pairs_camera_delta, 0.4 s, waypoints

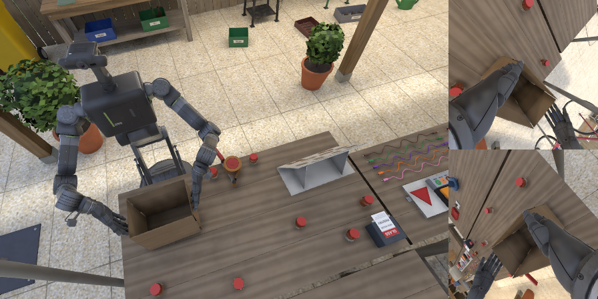R -391 268 960, 96 -10 26, -5 87 50, 30, tips 55 104 75, 27 143 97, 5 154 102, -17 145 97, -40 123 86. L -192 202 990, -86 50 0, -42 -71 -56, 29, tips 55 -104 74, 27 -143 97, 4 -153 102, -18 -142 101, -39 -121 88. Base. Camera 1281, -5 -54 -84

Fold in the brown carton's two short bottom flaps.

R: position x=+8 y=-4 z=+2 rotation rx=+0.0 ry=+0.0 rz=-0.1 grip=-1 thumb thumb_x=+0 thumb_y=+0 thumb_z=+1 index index_x=+0 index_y=-1 index_z=+0 middle middle_x=+0 middle_y=-1 middle_z=+1 ring ring_x=+0 ring_y=+0 ring_z=+0 little little_x=-1 little_y=+0 little_z=-1 | L: position x=-12 y=+4 z=-2 rotation rx=+0.4 ry=+0.4 rz=+0.7 grip=-1 index index_x=+0 index_y=+0 index_z=+1 middle middle_x=+0 middle_y=+0 middle_z=+0 ring ring_x=+0 ring_y=-4 ring_z=-5 little little_x=+0 little_y=-2 little_z=-3 | base forward=+0 left=-1 turn_left=+0.0
